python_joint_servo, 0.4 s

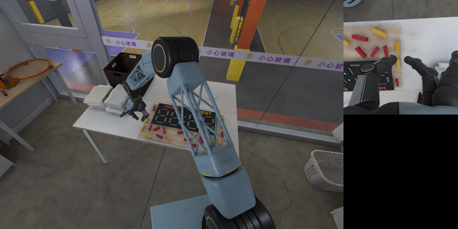R joints -11 52 14 86 -16 44 -28, 776 262 115, 1 0 -100, 50 86 0, 18, tips 0 -22 176, 30 125 157, 0 19 178, -30 125 157. Torso joints 423. Camera 18 188 929, 67 -13 -73, -19 -98 0
arm.servo_j([-0.191, 0.904, 0.246, 1.500, -0.284, 0.767, -0.493])
arm.gripper.move(0.018)
arm.move_thumb(0.000, -0.022, 0.176)
arm.move_index(0.030, 0.125, 0.157)
arm.move_middle(0.000, 0.019, 0.178)
arm.move_ring(-0.030, 0.125, 0.157)
torso.move(0.423)

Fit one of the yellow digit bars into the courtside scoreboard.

arm.servo_j([-0.185, 0.935, 0.244, 1.505, -0.283, 0.735, -0.495])
arm.gripper.move(0.019)
arm.move_thumb(0.000, -0.023, 0.176)
arm.move_index(0.030, 0.124, 0.157)
arm.move_middle(0.000, 0.020, 0.178)
arm.move_ring(-0.030, 0.124, 0.157)
